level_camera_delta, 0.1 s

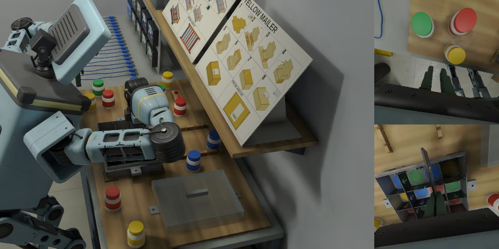R -109 1073 1279, 0 100 0, 29 0 -96, 2. L -394 1078 1613, 0 100 0, 29 0 -96, 18. Base. Camera 1208, 5 62 78, 100 -8 0

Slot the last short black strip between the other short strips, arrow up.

R476502522500499500498 L500499500500500500500 B500500500
